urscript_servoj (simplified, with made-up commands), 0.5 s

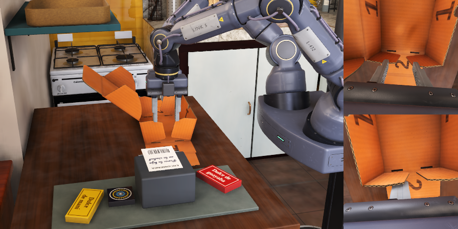R joints 16 39 27 96 -36 55 -58, 493 -175 35, 1 13 -99, 100 -7 0, 0. L joints -14 47 11 77 -29 66 -57, 537 50 85, 2 -1 -100, -100 7 -2, 51. Torso joints 488. Base. Camera 763 1157 540, -20 -91 -37, -98 22 -1
right: servoj([0.2876, 0.6771, 0.4744, 1.6761, -0.6334, 0.9618, -1.0080])
right: rq_move(255)
left: servoj([-0.2524, 0.8179, 0.1917, 1.3463, -0.5114, 1.1587, -1.0026])
left: rq_move(136)
set_torso([0.488])
set_base([0.000, 0.000, 0.0000])

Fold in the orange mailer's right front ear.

right: servoj([0.1664, 0.6992, 0.4717, 1.7205, -0.6559, 0.9299, -0.8517])
left: servoj([-0.2465, 0.8357, 0.1876, 1.3516, -0.5100, 1.1516, -1.0014])
left: rq_move(134)
